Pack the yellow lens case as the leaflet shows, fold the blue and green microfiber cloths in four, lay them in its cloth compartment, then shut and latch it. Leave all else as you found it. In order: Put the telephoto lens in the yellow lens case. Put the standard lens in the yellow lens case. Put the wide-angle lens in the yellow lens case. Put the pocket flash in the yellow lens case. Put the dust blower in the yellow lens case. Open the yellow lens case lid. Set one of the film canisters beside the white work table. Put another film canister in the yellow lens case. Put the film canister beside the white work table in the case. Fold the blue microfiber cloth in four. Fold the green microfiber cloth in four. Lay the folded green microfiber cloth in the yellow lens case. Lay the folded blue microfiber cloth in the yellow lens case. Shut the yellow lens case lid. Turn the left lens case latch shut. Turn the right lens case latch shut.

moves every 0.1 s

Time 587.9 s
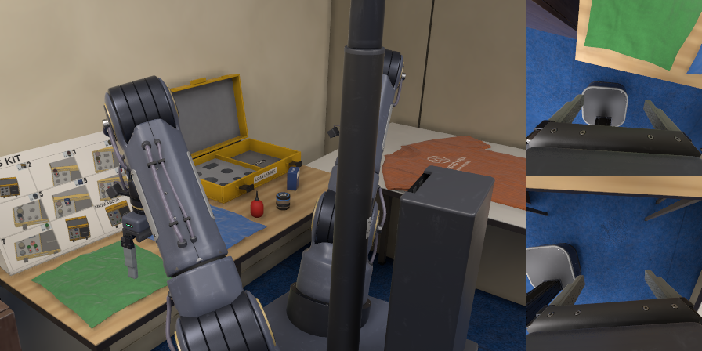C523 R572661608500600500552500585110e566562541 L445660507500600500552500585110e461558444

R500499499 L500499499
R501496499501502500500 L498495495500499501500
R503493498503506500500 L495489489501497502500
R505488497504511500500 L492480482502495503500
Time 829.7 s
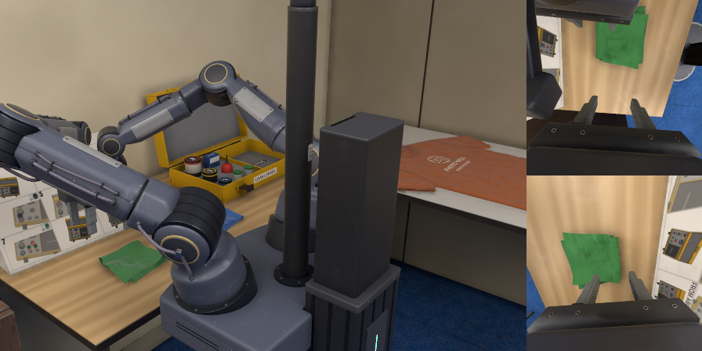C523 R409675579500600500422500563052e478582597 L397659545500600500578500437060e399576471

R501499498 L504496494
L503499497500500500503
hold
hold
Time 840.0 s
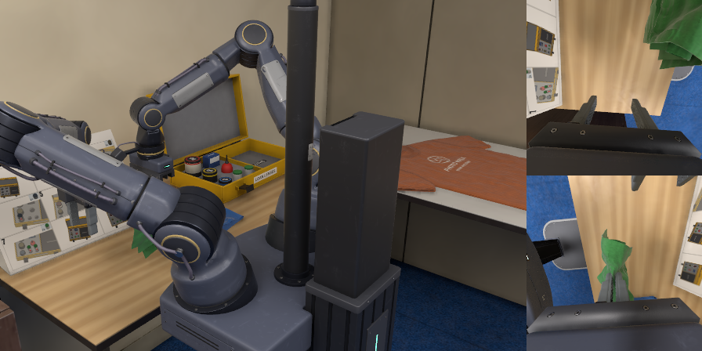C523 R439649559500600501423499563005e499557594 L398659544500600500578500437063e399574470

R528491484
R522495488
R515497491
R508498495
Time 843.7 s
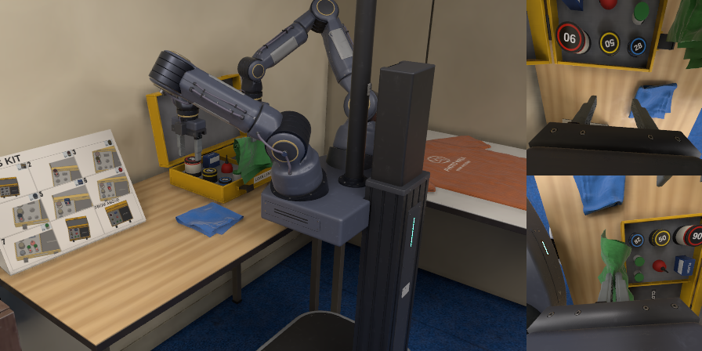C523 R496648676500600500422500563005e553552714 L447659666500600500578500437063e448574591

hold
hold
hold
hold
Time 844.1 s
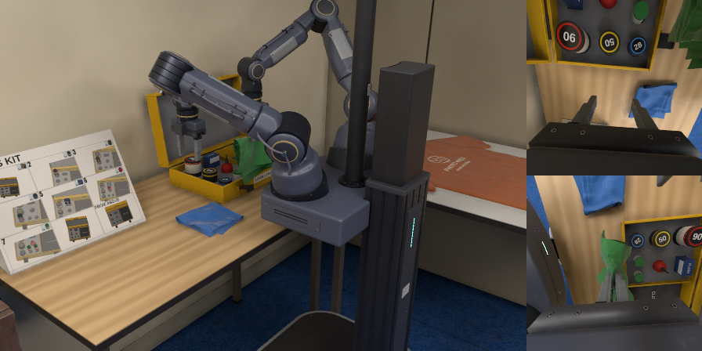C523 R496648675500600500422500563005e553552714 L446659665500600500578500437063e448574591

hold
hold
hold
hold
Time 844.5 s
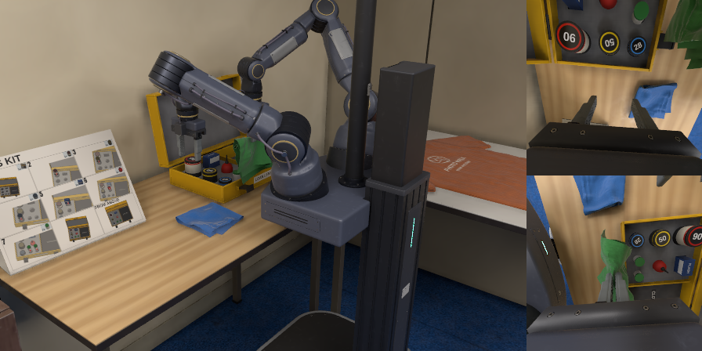C523 R496648675500600500422500563005e553552714 L446659665500600500578500437063e448574591

hold
hold
hold
hold
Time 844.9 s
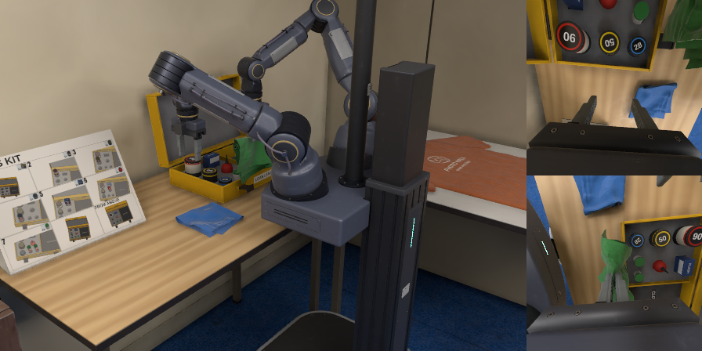C523 R496648675500600500422500563005e553552714 L446659665500600500578500437063e448574591

hold
hold
hold
hold
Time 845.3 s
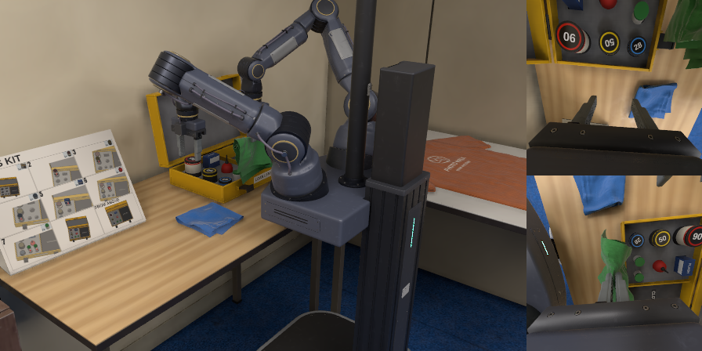C523 R496648675500600500422500563005e553552714 L446659665500600500578500437063e448574591

hold
hold
hold
hold
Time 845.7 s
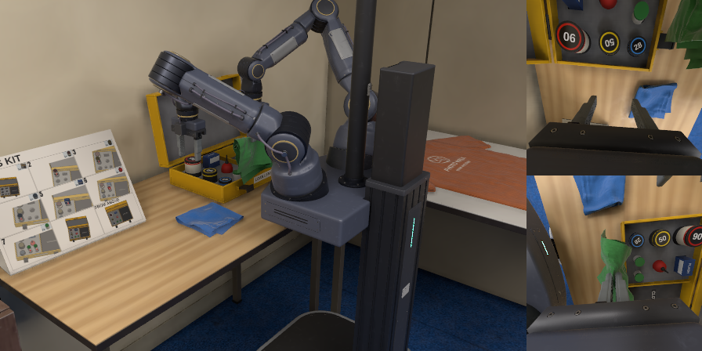C523 R496648675500600500422500563005e553552714 L446659665500600500578500437063e448574591

hold
hold
hold
hold
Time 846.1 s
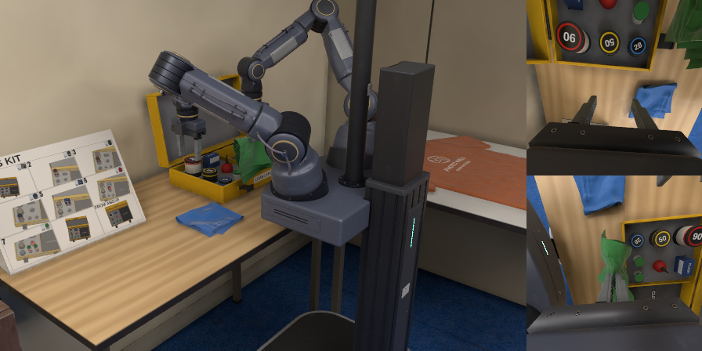C523 R496648675500600500422500563005e553552714 L446659665500600500578500437063e448574591

hold
hold
hold
hold
R508500507 L502500497
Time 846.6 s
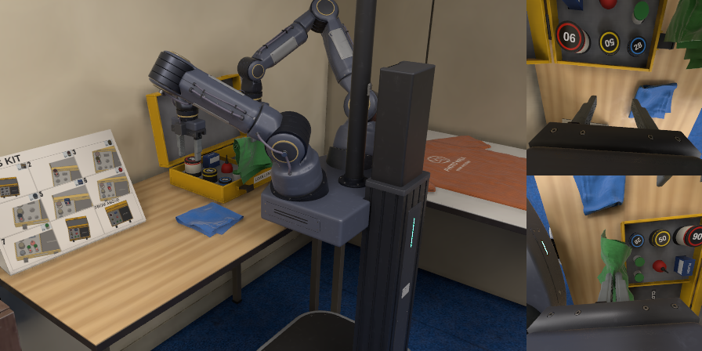C523 R496648675500600500422500563005e553552714 L446659665500600500578500437063e448574591

R515501516 L503501495500500500497
R522501526 L504502492
R527501532 L504503490
R530501534 L505503489500501500500
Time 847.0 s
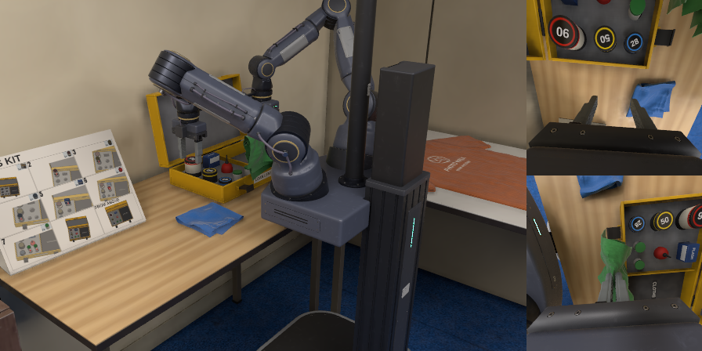C523 R505648687500600500422500563005e564550716 L447660662500600500578500437060e449574589

R530502535 L504503489
R530502535 L505503489
R529502534 L504503489
R530501534 L504503489
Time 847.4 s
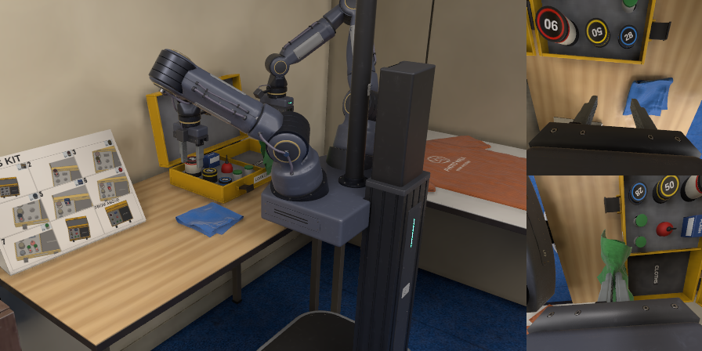C523 R518649701500600500422500563005e579547716 L449661657500600500577500437060e450573585

R529502534 L504503490500501500497
R528502535 L504504489500501500497
R524503535 L504504489
R512505532 L505503489
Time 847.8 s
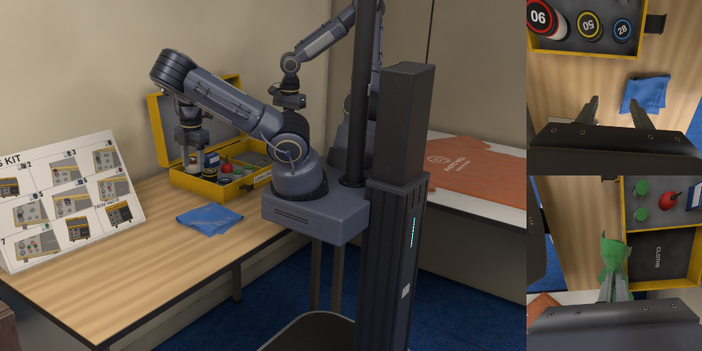C523 R529651716500600500422500563005e591545713 L450663653500600501577500436057e451572582

R498507528e497510516 L504503489
R486510523 L504504489500501500500
R480512519 L504505490
R479514517 L504505489
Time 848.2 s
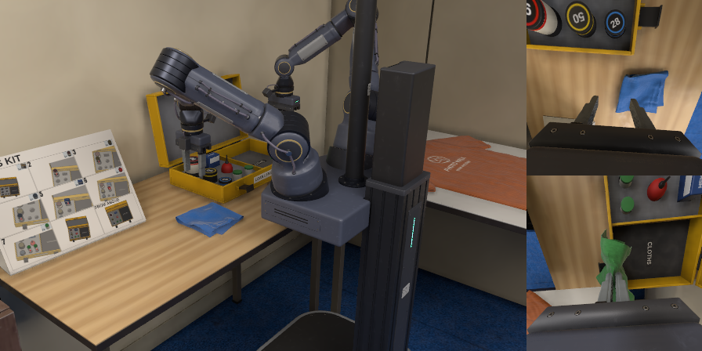C523 R522656725500600500422500563005e587550721 L452665649500600501576500435057e452571579

R480515516 L504504489499501500497e500502493
R480516515 L505505490
R481517515 L505506491
R481518515 L504506490
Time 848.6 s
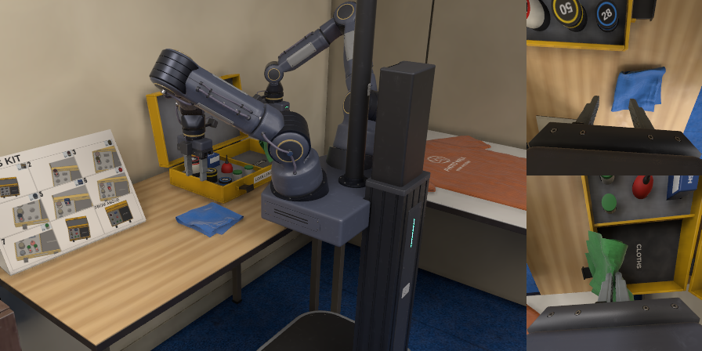C523 R514663733500600500422500563005e578557729 L453668645500600500576500434054e452571576

R482519515 L504506490
R482518514 L504507491
R483519514 L504507492
R483519513 L504508492500501500500
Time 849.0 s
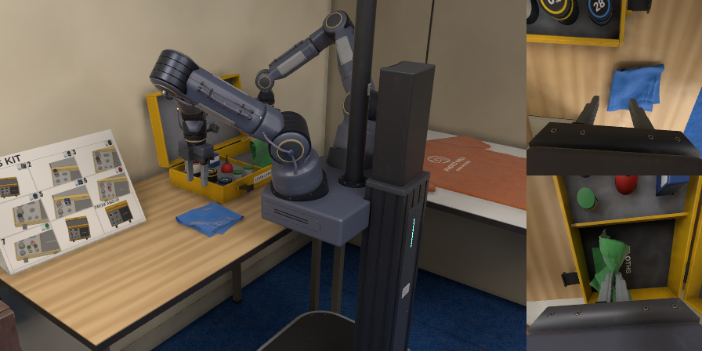C523 R506671739500600500422500563005e570565734 L455671641500600500575500434054e452571575

R484519512 L504508493
R485519512 L504509493
R486519511 L504509494
R487518510 L504510494
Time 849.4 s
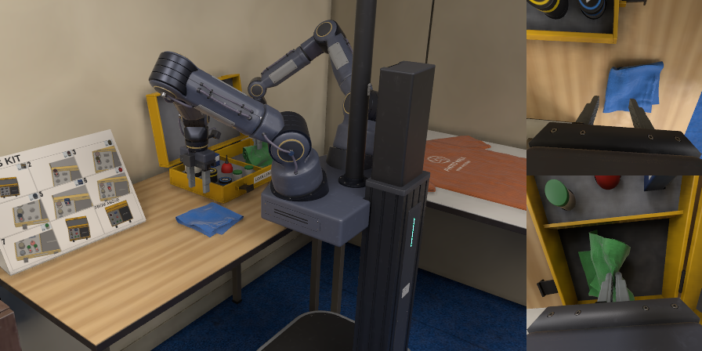C523 R500680744500600500422500563005e563574738 L456675638500600500575500434054e452572574

R487517510 L503510495
R487516510 L503510495500501500500
R487516510 L504509496
R489514510 L504510496
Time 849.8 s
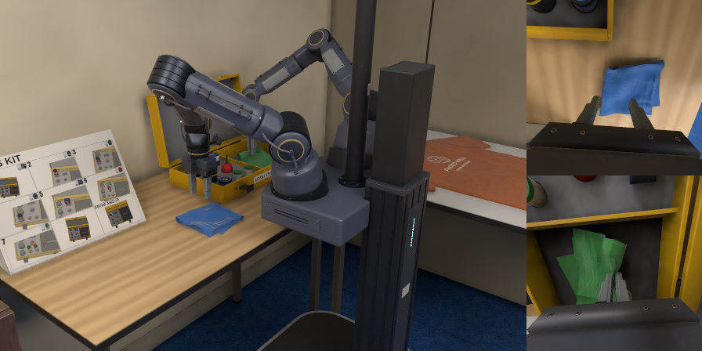C523 R494687748500600500422500563005e558581740 L457680637500600500574500433054e451574574

R490512509 L503510495
R490511508 L503510496e495508498
R490511508 L504509496
R492508506 L503508496
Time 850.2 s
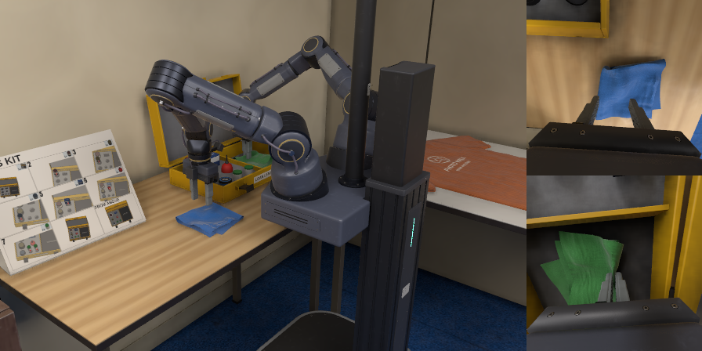C523 R489692752500600500422500563005e553587741 L458684635500600500574499433054e449577574

R495505504 L502505497
hold
R500503500
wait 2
R502503498500500500510
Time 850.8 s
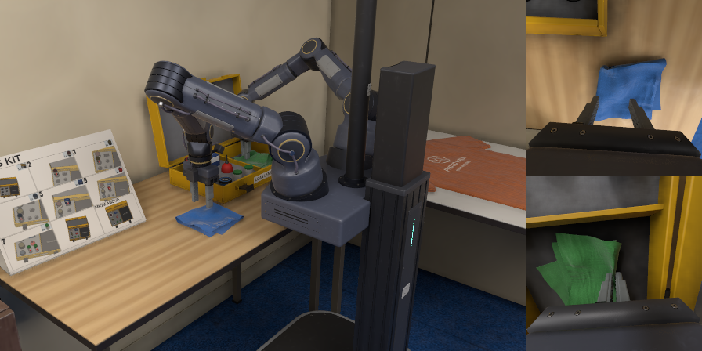C523 R488692753500600500422500563005e552589742 L458685635500600500574500433054e449578574

R504504497500500500508
hold
R503505498
R502506498
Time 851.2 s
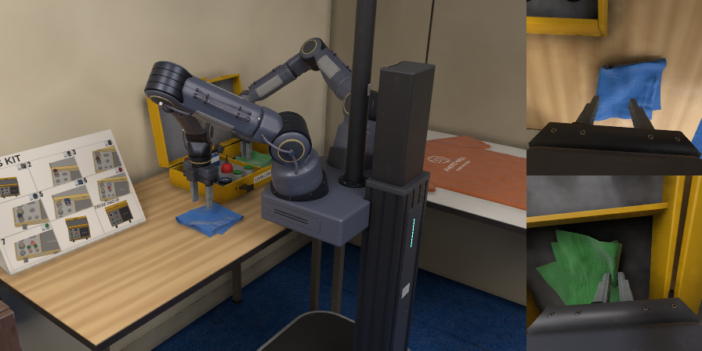C523 R489693753500600500422500563013e552589742 L458685635500600500574499433054e449578574

hold
L501500499
hold
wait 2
R502502498499500501506
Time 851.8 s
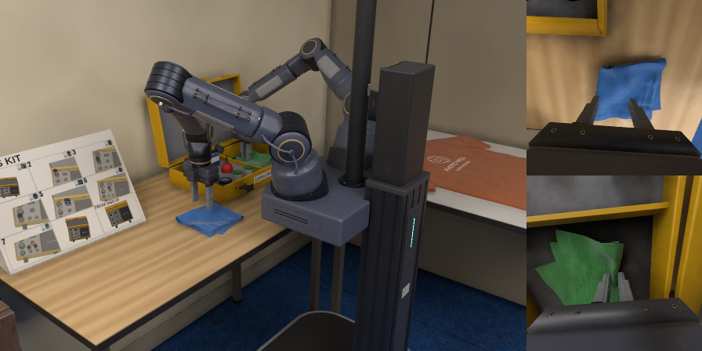C523 R489694753500600500422500563013e552589742 L458685634500600500574500433054e449578574

R503502497499500500512
R504502496500500500500
R504502496500500500518e503502502
R505502496
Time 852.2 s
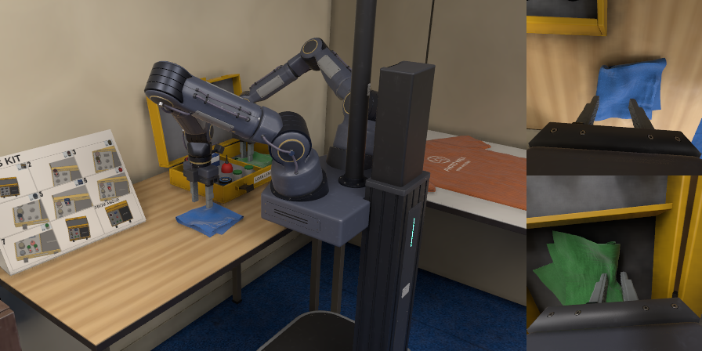C523 R490694752500600500422500563030e553589742 L458685634500600500574500433054e449578574

R505502497500500500513
R505502497
R505502497
hold
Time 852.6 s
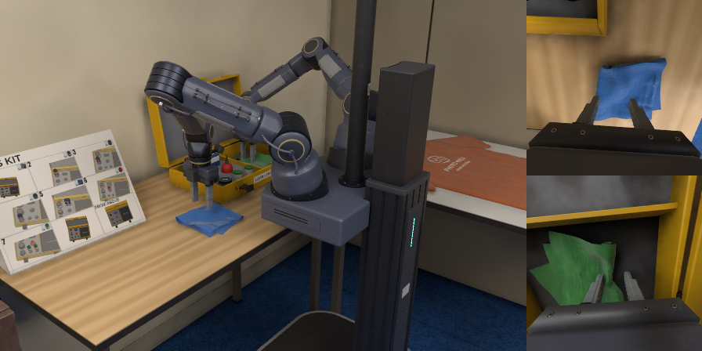C523 R491694751500600500422500563036e554589742 L458685634500600500574500433054e449578574

hold
hold
R501502501500500500496
R500502503500500500490
R499502505
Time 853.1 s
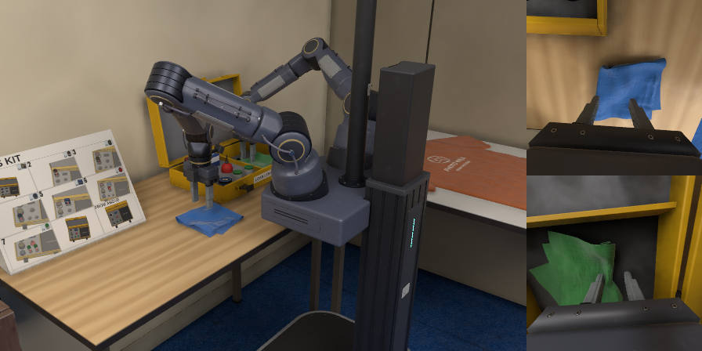C523 R490694752500600500422500563036e554589742 L458685634500600500574500433054e449578574

R497502506500500500484
R497501507
R497501506501500500493
R498502505
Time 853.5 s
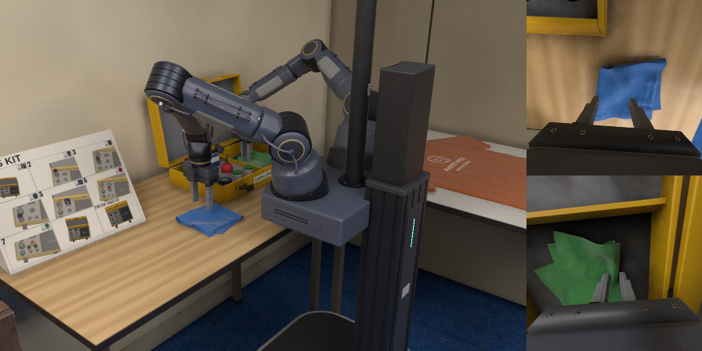C523 R489694754500600500422500563018e553591742 L458685634500600500574500433054e449578574

R499501503
R501495501
R502489500500500501506
R504481496500497501500
